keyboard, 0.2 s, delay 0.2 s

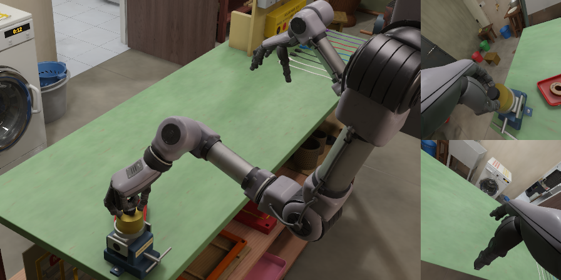R 221 700 1446, 0 100 0, -78 0 63, 96, tips 15 -12 123, 26 105 124, 5 106 125, -16 106 122, -40 102 103. L -130 819 956, 0 100 1, 96 -1 26, 32, tips 15 -23 124, 23 -70 125, 5 -70 125, -11 -40 66, -27 -38 59. Base. Camera 987, 4 55 84, 100 -6 0

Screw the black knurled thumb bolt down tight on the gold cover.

L> q21 x1
